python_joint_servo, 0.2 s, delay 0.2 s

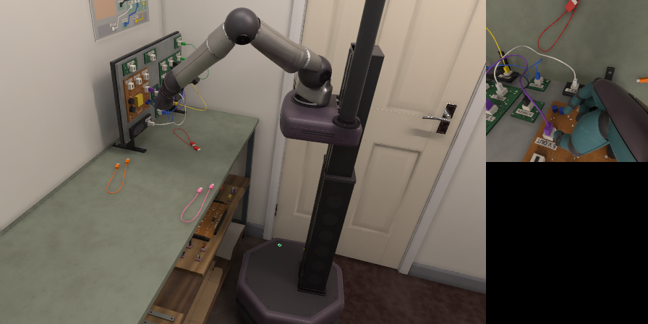R joints -41 61 -44 92 -31 17 -86, 664 -60 1094, 71 -70 -6, -8 0 -100, 16, tips 15 25 124, 15 69 125, 6 43 72, -10 41 65, -21 40 59. Torso joints 865. Base. Camera 120 1258 1667, 11 -84 -53, -98 -17 7
arm.servo_j([-0.714, 1.071, -0.760, 1.603, -0.537, 0.295, -1.493])
arm.gripper.move(0.016)
arm.move_thumb(0.015, 0.025, 0.124)
arm.move_index(0.015, 0.069, 0.125)
arm.move_middle(0.006, 0.043, 0.072)
arm.move_ring(-0.010, 0.041, 0.065)
arm.move_little(-0.021, 0.040, 0.059)
torso.move(0.865)
base.move(0.000, 0.000, 0.000)

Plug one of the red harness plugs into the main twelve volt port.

arm.servo_j([-0.737, 1.079, -0.777, 1.625, -0.545, 0.275, -1.484])
arm.move_thumb(0.016, 0.025, 0.124)
arm.move_middle(0.006, 0.043, 0.074)
arm.move_ring(-0.010, 0.040, 0.066)
